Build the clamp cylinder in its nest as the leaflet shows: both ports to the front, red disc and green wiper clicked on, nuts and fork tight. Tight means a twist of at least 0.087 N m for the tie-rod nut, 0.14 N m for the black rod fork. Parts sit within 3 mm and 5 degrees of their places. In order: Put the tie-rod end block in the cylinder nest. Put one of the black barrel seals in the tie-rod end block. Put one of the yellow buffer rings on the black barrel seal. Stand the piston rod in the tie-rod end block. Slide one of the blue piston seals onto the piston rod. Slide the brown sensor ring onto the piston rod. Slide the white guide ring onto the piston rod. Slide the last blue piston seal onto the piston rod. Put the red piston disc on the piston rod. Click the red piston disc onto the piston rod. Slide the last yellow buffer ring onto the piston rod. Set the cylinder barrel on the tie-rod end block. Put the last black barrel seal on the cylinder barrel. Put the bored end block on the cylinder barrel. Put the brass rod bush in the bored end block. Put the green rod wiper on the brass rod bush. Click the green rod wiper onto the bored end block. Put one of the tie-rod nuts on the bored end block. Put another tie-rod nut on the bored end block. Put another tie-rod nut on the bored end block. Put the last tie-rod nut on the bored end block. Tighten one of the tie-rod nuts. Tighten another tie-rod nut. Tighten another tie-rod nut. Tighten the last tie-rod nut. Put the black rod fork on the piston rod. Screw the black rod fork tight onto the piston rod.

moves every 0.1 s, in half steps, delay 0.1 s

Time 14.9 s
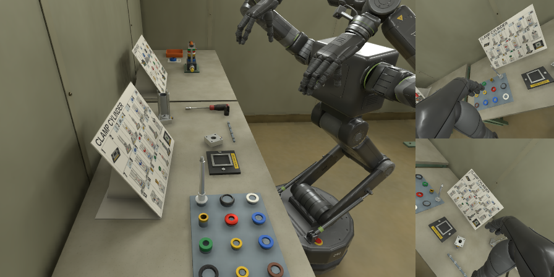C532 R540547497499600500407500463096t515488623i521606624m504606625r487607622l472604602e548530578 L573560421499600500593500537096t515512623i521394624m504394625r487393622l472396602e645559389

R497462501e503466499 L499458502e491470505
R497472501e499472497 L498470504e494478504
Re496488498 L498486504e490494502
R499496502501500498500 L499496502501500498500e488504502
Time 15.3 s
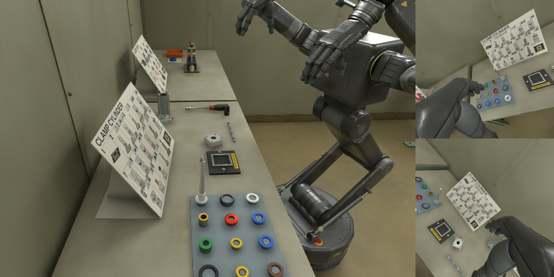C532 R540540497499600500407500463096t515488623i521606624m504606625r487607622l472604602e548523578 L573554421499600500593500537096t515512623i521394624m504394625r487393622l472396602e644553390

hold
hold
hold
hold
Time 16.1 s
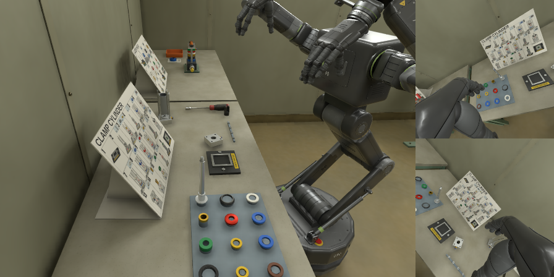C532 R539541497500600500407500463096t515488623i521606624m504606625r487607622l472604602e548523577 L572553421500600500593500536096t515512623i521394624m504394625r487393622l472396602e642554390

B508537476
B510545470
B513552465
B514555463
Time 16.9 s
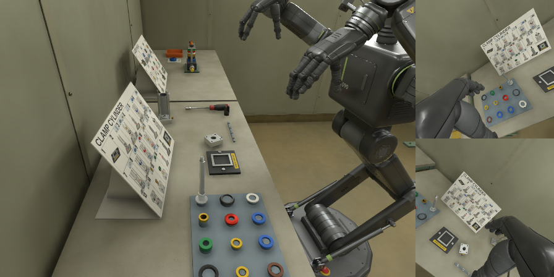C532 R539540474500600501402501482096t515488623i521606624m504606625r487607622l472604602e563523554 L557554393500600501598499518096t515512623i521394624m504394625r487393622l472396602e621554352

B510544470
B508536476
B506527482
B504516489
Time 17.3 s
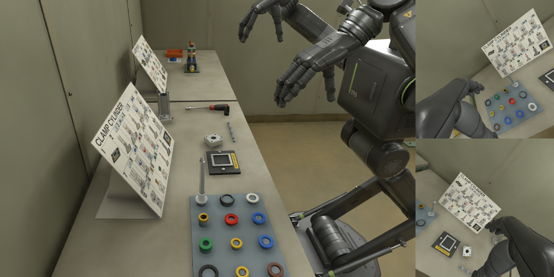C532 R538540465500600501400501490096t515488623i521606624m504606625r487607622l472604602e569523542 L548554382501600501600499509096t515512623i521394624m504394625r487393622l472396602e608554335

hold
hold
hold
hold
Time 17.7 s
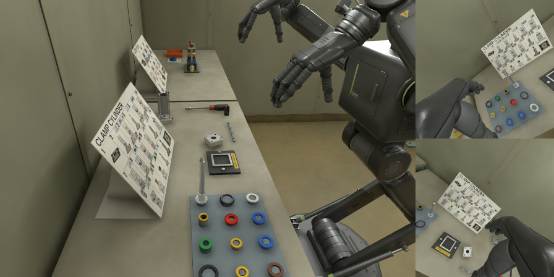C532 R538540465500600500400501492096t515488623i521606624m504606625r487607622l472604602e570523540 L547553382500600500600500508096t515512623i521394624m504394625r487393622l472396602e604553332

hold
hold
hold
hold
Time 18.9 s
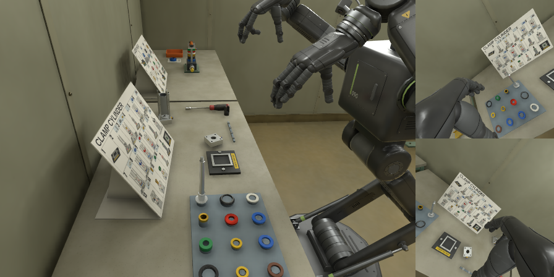C532 R538540464500600501400501492096t515488623i523605624m506606625r489544592l477550598e570523539 L547554382500600501600499508096t515512623i521394624m504394625r487393622l472396602e605554332

Rr501499488l500497475
Rl500500494
R496506509499504502500t500501500i500499500m500499500r501500498l501500498e503500508 L499508508504500500500t500499500r500503500l500502501
R476532531494514504500r500500495l501501497e512504533 L489540521517500501500t500492502i500504501m500502500e524514484
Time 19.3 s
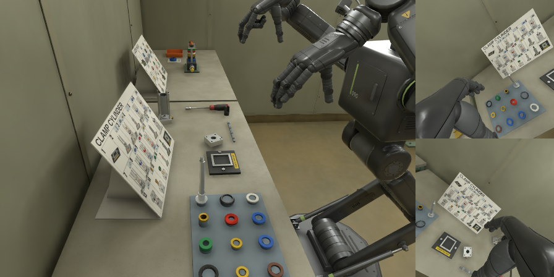C532 R538541464500600500400500492096t515488623i524605624m506606625r490540571l478538562e570523539 L547554382500600501600500508096t515512623i521394624m504394625r487393622l472396602e605554332

R454556552491524505500i500498501e510522552 L481574535527500503500t500497501i500503501m500503500r500503500e535532478
R444570565489528506500t500501501i500499501m500498500r500500498e504538556 L476590542535500504500t500497501i500504501m500505500r500503500l500502501e538546477
R442574564488530508500t500502501i500498501m500497500r500500499 L473594543536500502500t500491501i500505501m500502500r500505500l500504502
R443572563490530509500 L472594540538500503500t500499500i500501500r500501500l500501501
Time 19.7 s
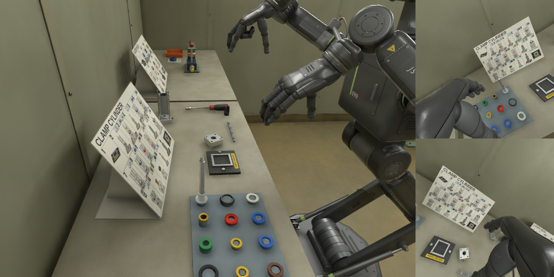C532 R528552473496600495400497508096t515489623i524604625m506605625r490540566l479539560e571527547 L543568389499598520600500508095t515508624i521398625m504398625r488398622l472398604e610559329

R443572563490530509500t500503501i500499500m500497500 L474596541538500503500t500497500i500504500m500505500r500505500l500501501
R445570562491530507500t500505501i500498500m500497500 L476592542537498505500t500500499i500503499r500504500
R445570562491530507500t500501500i500501500m500499500 L476592542535498504500t500497500i500504500m500505500r500505500l500503501
R446570560490530509500t500503501i500499500m500498500 L474594541535500504500t500497500i500504500m500505500r500505500l500504502
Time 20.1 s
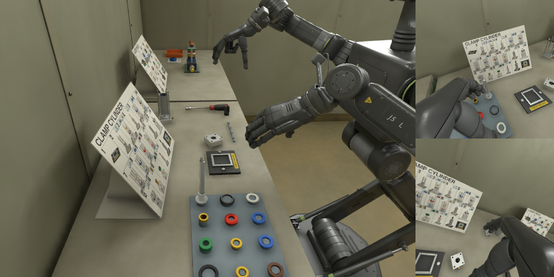C532 R516567485490599489405493529092t515494625i524601626m506601625r490540566l479539559e571536556 L537588398497590544600500508085t515503625i521404625m504402625r488403622l472400605e616570326

R446570560490530509500t500509501i500495501m500495500r500501498l500500498 L474596541535500504500t500496500i500505500m500505500r500505500l500506503
R445572562488530508500t500501500i500497500m500498500r500501500l500499500 L474596541538500503500m500505500r500505500l501506503e507544505
R445570562488530508500t500505501i500498501m500497501r500500499l500500499 L474596541538498503500t500497500i500504500m500505500r500505500l501504501e501546509
R445572563490530509500t500495499i500502499m501500500r500500501l500500501 L473596543538498503500t500497500i500504500m500505500r500504500l501504502
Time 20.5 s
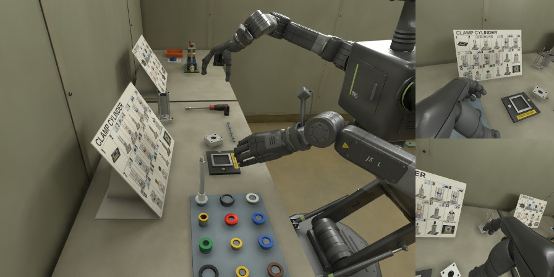C532 R504582497482597484413492549085t515498625i524598626m506598625r490540565l479539559e572546561 L531607407496576565600499508075t515498625i521409625m504408625r488409622l472407608e618579327

R445572562490530509500t500499500m501499500 L473596543535500504500t500496500i500505500m500505500r500505500l500505501
R444570559490530509500t500508501i500496500m500495500r500500499l501500500 L474596541535500504500i500505500m500505500r500504500
R445568557490530509500t500500499i500499500m500498500r500500501l500500501 L476584535531498504500t500497500m500504500
R446570560490530509500t500501500i500498500r499500500 L486552522519498502500t500497500
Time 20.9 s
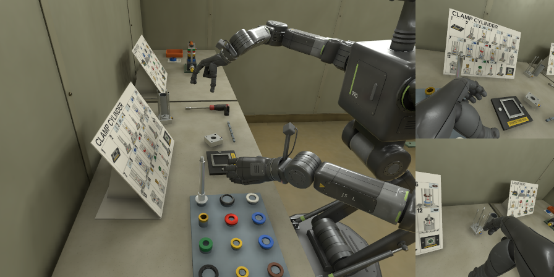C532 R492597509473595482426492567081t515500626i524597626m506595626r490540565l479539559e572554564 L525626416494558581600500508066t515495625i521414625m504414625r488414622l473413609e616590331

R446570560490528509500t500508501i500494501m500495500r500500498l500500499 Lt500496500
R446570560491530507500t500500499i500499499m500500499r500500501l501500500 Lt500493500i500504500m500502500
R446570560491530507500t500502500i500499500m500498500r501500500 Lt500501500i500501500m500501500
R445570557490530509500t500491498i500503499m500501500r500500501l500500501 Lt499500500
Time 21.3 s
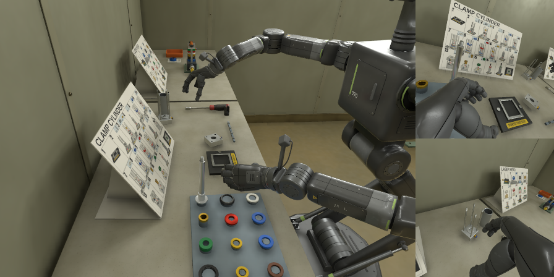C532 R480611521465592482442494581075t515503626i524594626m506592625r490540565l479539559e570562563 L524630418493553584600500508058t515490625i521417625m504416625r488415622l473413609e614595333

R445570557490530509500t500499499i500498500m500499500 Lt500501500i500498500m500499500
R443570556490530509500t500504500i500497500m500496500l500500499
R442570554490528509500t500499500i500500499m500499500l500500499
R441566540492524508500t500501500i500501500l501500500
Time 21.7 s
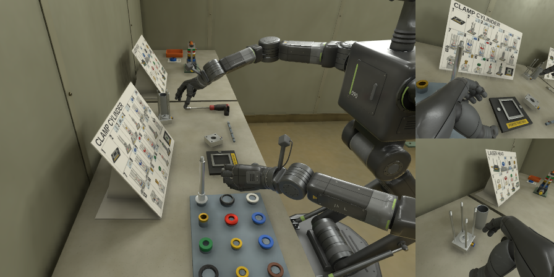C532 R468626532457589483460498591075t515502625i524593626m506591625r490540566l479539559e567570558 L524630418493553584600500508060t515491625i521416625m504416625r488415622l473413609e614595333

R440558524493518506500t500510500i500495500m500495499r500500499l500500499
R436546501497510503500t500502500i500497501m500501500r500500501l500500501
R444536489499504502500t500504500i500495500m500497500r500500499l500501500
R470518485t500495500i500501500m500503501r500500501l500500501
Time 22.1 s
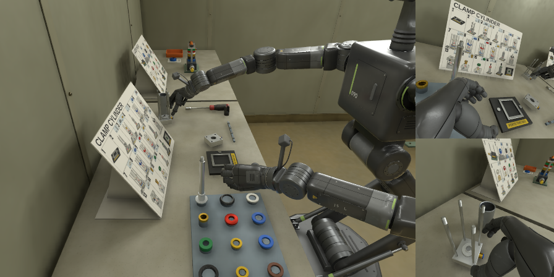C532 R455638537453587484470501595069t515506625i524590626m506589625r490540566l479539559e561578544 L524630418493553584600500508060t515491625i521416625m504416625r488415622l473413609e614595333

hold
R501496498m500502500
hold
hold
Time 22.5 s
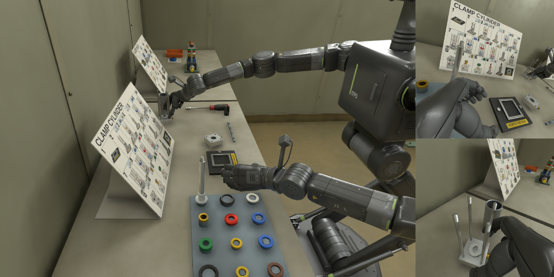C532 R452639535452587485470500595073t515502625i524591626m506591626r490540566l479539560e558581536 L524630418493553584600500508060t515491625i521416625m504416625r488415622l473413609e614595333

hold
hold
hold
R504494500 L506496502
hold
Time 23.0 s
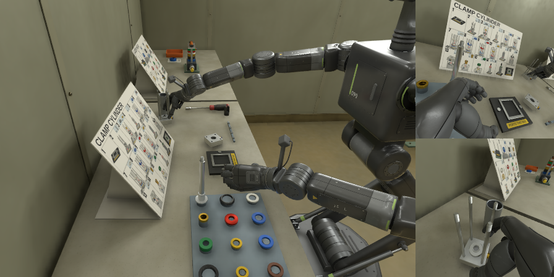C532 R452640535453587485470500595074t515502625i524591626m506591625r490540566l479539560e558581535 L524630417493553584600500508060t515491625i521416625m504416625r488415622l473413609e614595333

L504496502
hold
hold
R499518502500498500500
R498538506500496500500
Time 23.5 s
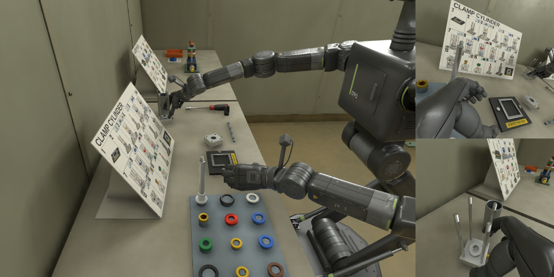C532 R452639535453587485470500595074t515502625i524591626m506591625r490540566l479539560e558580536 L524630418493553584600500508060t515491625i521416625m504416625r488415622l473413609e615595333

R498544506
R500530504
R502516501501500503500
hold
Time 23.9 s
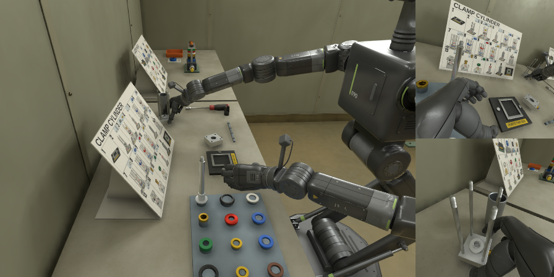C532 R451647536453587484468501595074t515502625i524591626m506591625r490540566l479539560e558585531 L524630418493553584600500508060t515491625i521416625m504416625r488415622l473413609e615595333

hold
Ri500498500m500497500
Rt500502500i500496500m500495500
Ri500496500m500495500
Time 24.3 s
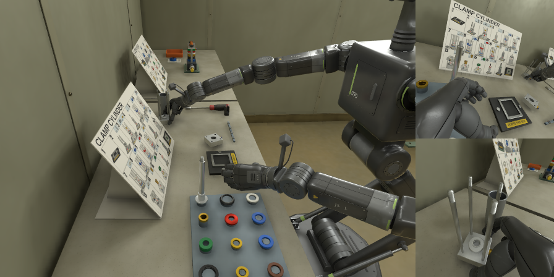C532 R451648536452586484468500595073t515502625i524590626m506590625r490540566l479539560e558585531 L524629418493553584600500508060t515491625i521416625m504416625r488415622l473413609e615595333

Ri500496500m500495500
Rt500502500i500496500m500495500
Ri500496500m500495500
Ri500496500m500495500
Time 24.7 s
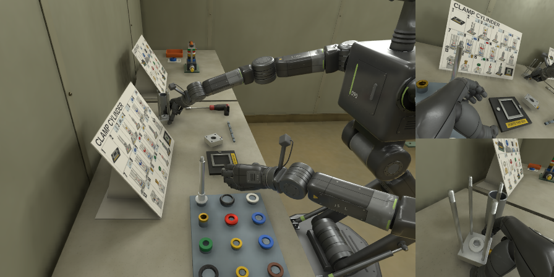C532 R451648536452586484468500595065t515504625i524585626m506583625r490540566l479539560e558585531 L524630418493553584600500508060t515491625i521416625m504416625r488415622l473413609e615595333

Rt500502500i500496500m500495500
Ri500495500m500498500
Rt500502500i500495500m500501500
Rt500503500i500495500m500501500
Ri500500499
Ri500501500
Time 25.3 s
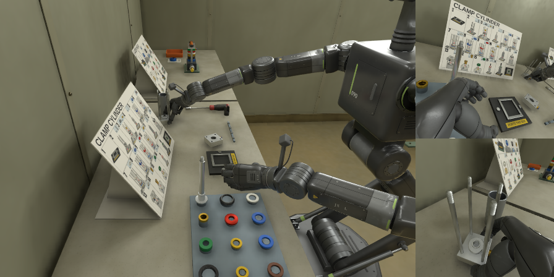C532 R451648536452586484468500595057t515508625i524579625m506581626r490540566l479539560e558585531 L524630418493553584600500508060t515491625i521416625m504416625r488415622l473413609e615595333

Rt500504499i500496499m500497499
Rt501519498i499488499m500490498r500500497l500500498
Rt502532495i499481497m500484496l501500497
R504494502t502536493i498480496m499483495r500500497
R504484500t503538491i498478495m499481495r500500497l501501497
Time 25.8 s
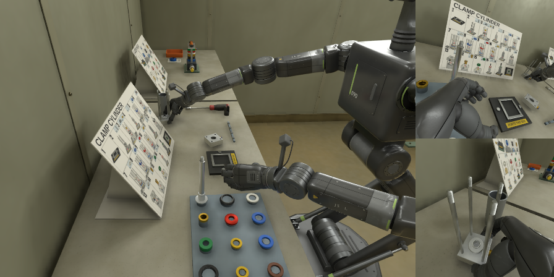C532 R451648536452586484468500595052t515510625i524577625m507578625r490540564l479539558e558585531 L524630418493553584600500508060t515491625i521416625m504416625r488415622l473413609e615595333

R502472501t503538491i498478495r500500497
R501454503r500500497l501500498
R504444502r500500497l500500498
R504456500
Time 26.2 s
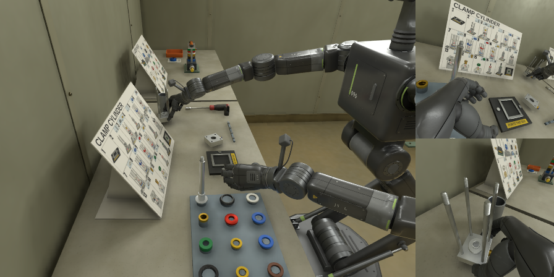C532 R451642536452586484468500595052t514510625i524577625m506577625r490540561l479540555e558583534 L524630418493553584600500508060t515491625i521416625m504416625r488415622l473413609e615595333

Rr500501497l500500498
hold
R502496501l500501498
hold
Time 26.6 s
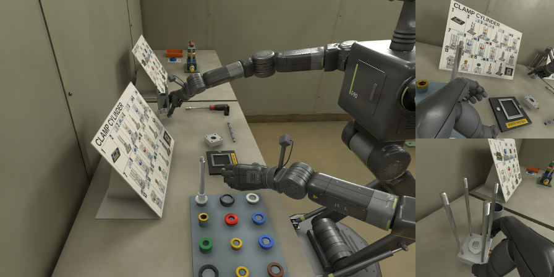C532 R451639536452586484468500595052t514510625i524577625m506577625r491541558l479540553e558580536 L524630418493553584600500508060t515491625i521416625m504416625r488415622l473413609e615595333

R504474502r499501499
R504440502
R502410501
R503404499t505539490r500501499l500501499
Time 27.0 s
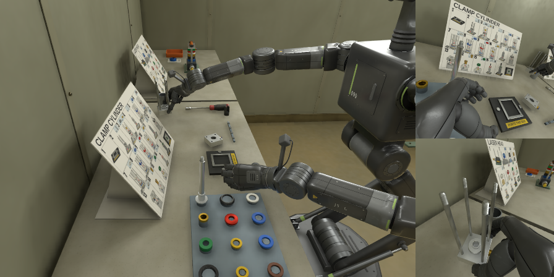C532 R451632536452586484468499595052t514510625i524577625m506577625r490542557l478541552e559578538 L524630418493553584600500508060t515491625i521416625m504416625r488415622l473413609e615595333

R504404502
R502402501
R502402501
R503404499
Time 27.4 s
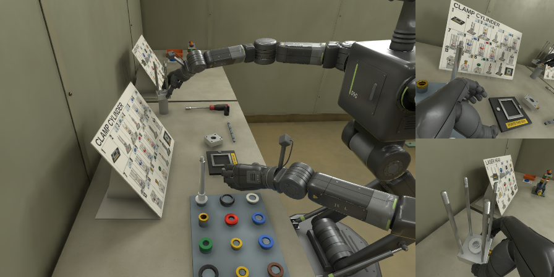C532 R451613536452586484468500595052t515510625i524577625m506577625r490542556l478542551e559568542 L524630418493553584600500508060t515491625i521416625m504416625r488415622l473413609e615595333

R504424500
R504458500
hold
hold
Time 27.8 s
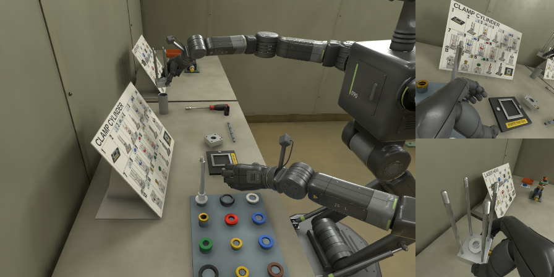C532 R452601536452586484468500595052t515510625i524577625m506577625r490542556l478542551e559562543 L524629418493553584600500508060t515491625i521416625m504416625r488415622l473413609e615595333

hold
hold
B500503500
B500511500
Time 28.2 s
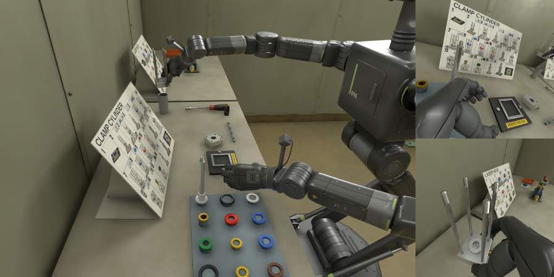C532 R452601536452586484468500595052t515510625i524577625m506577625r490542556l478542551e559562543 L524630418493553584600500508060t515491625i521416625m504416625r488415622l473413609e615595333

B500522500
B500533500
R503490488 L502500490 B500543500
B500552500
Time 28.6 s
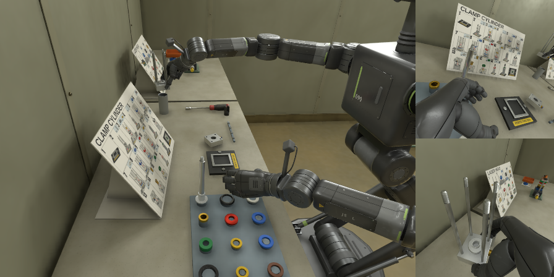C532 R452601526452586484468500595052t515510625i524577625m506577625r490542556l478542551e560562534 L525629408493554584600500508060t515491625i521416625m504416625r488415622l473413609e616595324

B499558500
B499561500
B500562500
B500561500
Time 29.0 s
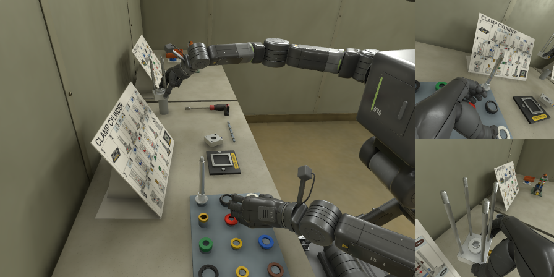C532 R455601500452586484468500595052t515510625i524577625m506577625r490542556l478542551e562562510 L527630382493553584600500508060t515491625i521416625m504416625r488415622l473413609e618595300

B500557501
B500553501
B500545500
B499536500
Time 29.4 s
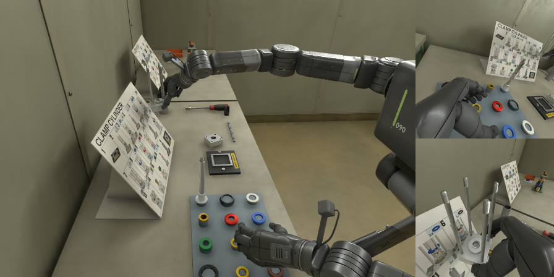C532 R456601475452586484468499595052t515510625i524577625m506577625r490542556l478542551e564562485 L529630357493553584600500508060t515491625i521416625m504416625r488415622l473413609e620595275

B500525500
B500514500
hold
hold
